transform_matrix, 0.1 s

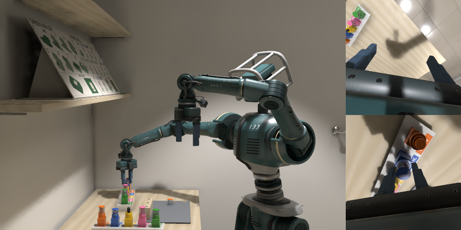R 402 -665 957, -2 -1 -100, -96 -27 2, 35. L 489 130 1289, 0 0 -100, 0 100 0, 110. Base. Camera 1217 1366 1485, -48 -88 -7, -88 48 0
right matrix: 0.266 -0.964 -0.016 0.402 -0.964 -0.266 -0.010 -0.665 0.005 0.018 -1.000 0.957; gripper: 0.035
left matrix: -1.000 0.000 0.000 0.489 0.000 1.000 -0.001 0.130 0.000 -0.001 -1.000 1.289; gripper: 0.110
base: 0.000 0.000 0.000

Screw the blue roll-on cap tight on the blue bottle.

right matrix: 0.681 -0.732 -0.010 0.401 -0.732 -0.681 -0.008 -0.666 -0.001 0.013 -1.000 0.957
left matrix: -1.000 0.000 0.000 0.488 0.000 1.000 0.000 0.130 0.000 0.000 -1.000 1.289
